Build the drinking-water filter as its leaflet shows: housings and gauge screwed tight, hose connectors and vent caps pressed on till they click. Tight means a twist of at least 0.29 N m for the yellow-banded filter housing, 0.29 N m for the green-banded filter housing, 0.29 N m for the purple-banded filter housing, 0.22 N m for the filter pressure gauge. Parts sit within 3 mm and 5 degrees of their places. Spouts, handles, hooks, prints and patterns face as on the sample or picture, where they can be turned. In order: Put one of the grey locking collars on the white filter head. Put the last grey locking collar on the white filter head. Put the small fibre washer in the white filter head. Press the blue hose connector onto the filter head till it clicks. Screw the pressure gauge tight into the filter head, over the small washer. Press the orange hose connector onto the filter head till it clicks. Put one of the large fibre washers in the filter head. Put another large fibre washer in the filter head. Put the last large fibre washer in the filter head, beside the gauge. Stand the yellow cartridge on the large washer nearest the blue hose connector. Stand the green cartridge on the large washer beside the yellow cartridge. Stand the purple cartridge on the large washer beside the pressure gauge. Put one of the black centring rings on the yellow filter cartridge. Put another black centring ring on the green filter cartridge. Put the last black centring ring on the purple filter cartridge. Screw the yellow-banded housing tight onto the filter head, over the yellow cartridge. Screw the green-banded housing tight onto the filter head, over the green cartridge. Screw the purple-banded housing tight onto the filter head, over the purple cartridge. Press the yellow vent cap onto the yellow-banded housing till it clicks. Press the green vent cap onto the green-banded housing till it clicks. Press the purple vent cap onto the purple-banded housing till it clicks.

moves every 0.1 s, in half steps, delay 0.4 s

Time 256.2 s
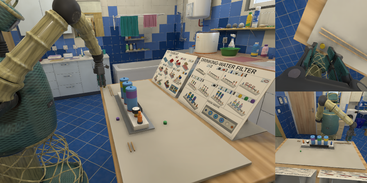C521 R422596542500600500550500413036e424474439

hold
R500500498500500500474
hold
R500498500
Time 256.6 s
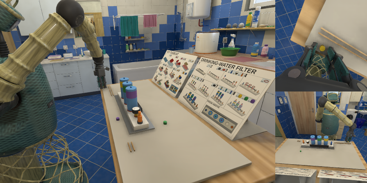C521 R422599542500600500550500413035e427477440

hold
hold
R500500500500500500493
hold
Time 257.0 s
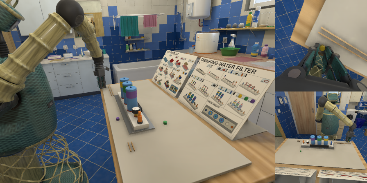C521 R422600542500600500550500413017e427477440

hold
R500486500
R504472496
R518458478e504484463
R534450458e512482440
R554444436e516478418
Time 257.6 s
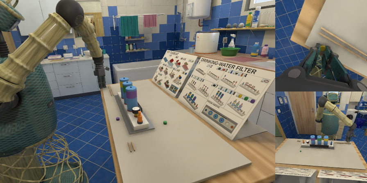C521 R422599542500600500550500413016e427477440

R566442419e517478404
R572442412e518482398
R573444410e514486398
R575442410e510488399
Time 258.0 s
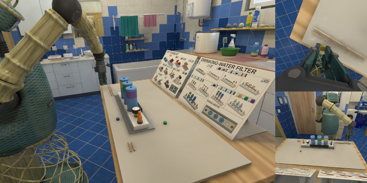C521 R427590536500600500550500413016e428474432

R575442410e506492403
R575442410e505494405
R578442412e501498409
R576444412e497500414
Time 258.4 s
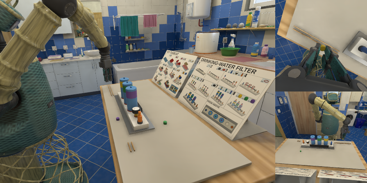C521 R443577517500600501550501413016e431470410

R576444412e496504418
R574448414e496504424
R568456421e495506434
R558472434e497508450
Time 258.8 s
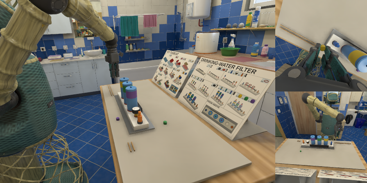C521 R459565498500600501550501413016e432468389

R545486447e500510462
R529500467e504508478
R516510482
R505510493
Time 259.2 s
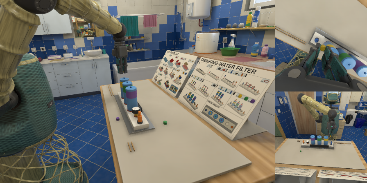C521 R475554480500600501550501413016e432470372

hold
hold
hold
R492500497
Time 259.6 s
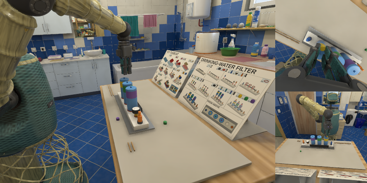C521 R480555474500600500550500413016e432472366

R481502490
R468502483
R464504479
R472510485e492498481
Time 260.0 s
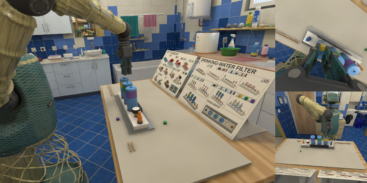C521 R480555474500600500550500413016e432472366

R487518493e503506490
R496522498e506506497
R498518500e504504502
Re502502500
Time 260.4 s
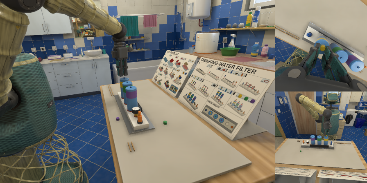C521 R474556470500600500550500413016e429470362

hold
hold
hold
R500506500
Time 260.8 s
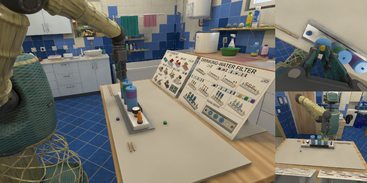C521 R473560469500600500550500413016e430471361

R500512500
R500516502
R500522502
R500528500
R500532500
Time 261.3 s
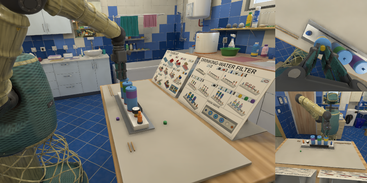C521 R473560469500600500550500413016e430471361

R500530500
hold
hold
R500520500
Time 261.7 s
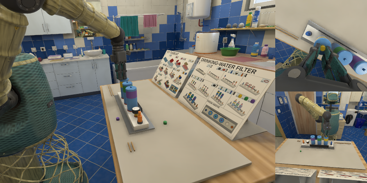C521 R473561469502600501550500413016e430470360

R500512500
R500504500e508508503
R500500500
R500498500
hold
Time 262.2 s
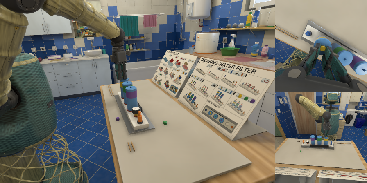C521 R473561469501600501550500413016e430470360

hold
R500498500500500500519
hold
hold
hold
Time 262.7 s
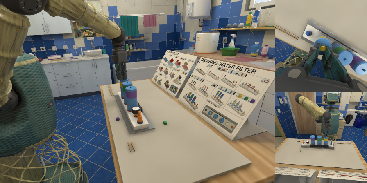C521 R473561469500600500550500413016e430471361

hold
hold
R500488500
R502474500
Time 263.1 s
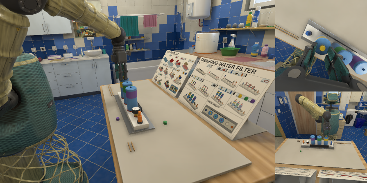C521 R473561469500600500550500413035e430471360

R507462491
R516462480
R534476458e499510468
R552494439e506522457
R570506421e507528449
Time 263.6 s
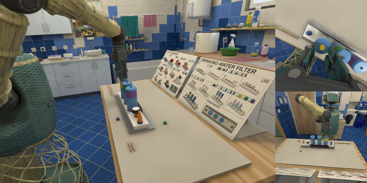C521 R473558469500600500550500413035e429470360

R577510410e507532445
R581512405e507534447
R581512405e507534451
R581516405e508534455
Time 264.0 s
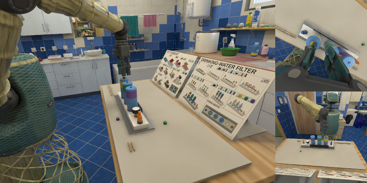C521 R480553461500600500550500413035e428472354

R579522408e510536459
R577536410e513538465
R574554416e517542468
R565572427e520546474
